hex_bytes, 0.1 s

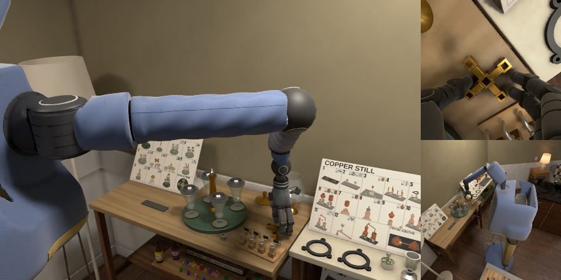R 235 852 1244, 0 100 0, 19 0 -98, 63, tips 0 -44 177, 15 42 178, -15 42 178. Base. Camera 891, -2 35 94, 100 6 0

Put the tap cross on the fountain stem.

800800800800800800953800800800800800800800800800800800800
